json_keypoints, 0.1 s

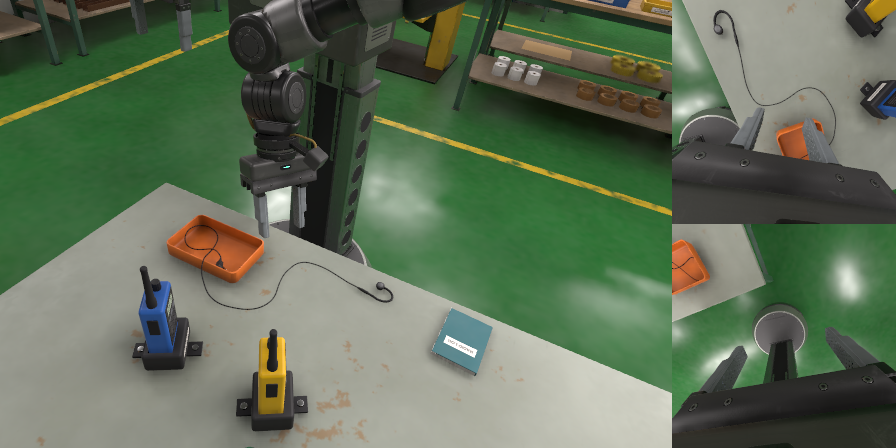R 366 -125 282, 0 0 -100, 0 -100 0, 110. L 504 275 111, 14 21 -97, 91 -42 4, 54. Camera 965 610 599, -68 -35 -64, -53 84 11
{"right": {"points": [365.7, -125.6, 401.8, 365.5, -60.5, 281.8, 365.6, -190.5, 281.7]}, "left": {"points": [486.2, 249.0, 226.7, 537.3, 259.3, 112.4, 469.7, 290.2, 109.2]}}

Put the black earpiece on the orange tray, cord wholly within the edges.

{"right": {"points": [365.5, -125.6, 402.2, 365.3, -60.6, 282.2, 365.4, -190.6, 282.2]}, "left": {"points": [469.9, 317.1, 226.8, 515.9, 325.3, 110.2, 444.8, 346.9, 107.4]}}
